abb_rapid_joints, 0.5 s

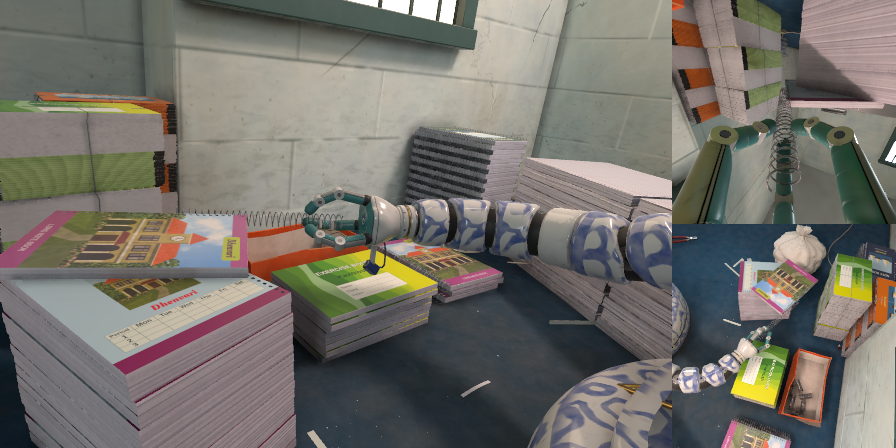R joints 1 2 2 19 97 -22 -160, 699 75 242, 45 89 0, -78 39 49, 20, tips 0 -18 146, 15 9 146, -16 9 146. Torso joints 47. Camera 140 490 480, 73 -61 -33, -61 -78 9
MoveAbsJ [1.0,2.5,1.8,18.5,97.3,-21.9,-160.1], vmax, fine, tool0;
g_MoveTo 19.9;
Set_thumb [0.0,-18.2,146.0];
Set_index [15.4,8.6,145.8];
Set_middle [-15.6,8.8,145.8];
Set_torso [46.6];

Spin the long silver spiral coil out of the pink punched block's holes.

MoveAbsJ [-2.4,2.4,3.7,18.3,102.4,-21.1,-116.0], vmax, fine, tool0;
g_MoveTo 30.5;
Set_thumb [0.0,-23.4,146.3];
Set_index [19.3,10.8,146.1];
Set_middle [-19.6,11.1,146.2];
